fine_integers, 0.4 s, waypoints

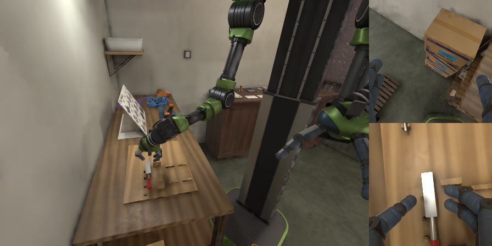R 560 -345 94, -15 -38 -91, -85 52 -8, 38, tips 0 -28 145, 12 27 147, -12 27 147. L 502 240 382, 64 0 -77, 0 -100 0, 126, tips 0 75 145, 12 -74 147, -12 -74 147. Base. Camera 889 239 618, -62 -64 -45, -73 69 2
55967,-34455,9446,13511,-24508,3787,3828,0,-2844,14510,1152,2726,14668,-1152,2662,14684,50204,24037,38166,-29529,-20,-10620,12610,0,7518,14543,1151,-7406,14654,-1151,-7407,14654,0,0,0

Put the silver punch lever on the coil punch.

58073,-32521,9322,13610,-23490,3302,3873,0,-2913,14507,1151,2755,14704,-1151,2599,14683,50199,24050,38160,-29531,-15,-10631,12610,0,7520,14542,1152,-7410,14652,-1151,-7410,14652,2,3,1
